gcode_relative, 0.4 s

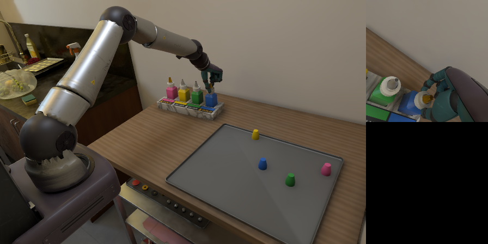R 785 55 125, -2 -3 -100, 100 -6 -2, 15, tips 6 25 125, 24 65 126, 7 45 69, -10 42 62, -21 41 55. Base. Camera -98 -552 627, 63 57 -53, 62 -78 -11

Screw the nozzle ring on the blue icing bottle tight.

G91 G1 X0.0 Y0.0 Z0.0 A0.0 B0.0 C0.0 S3.6
M100 (thumb) 0.4 -13.8 1.2
M100 (index) -4.6 13.5 2.8
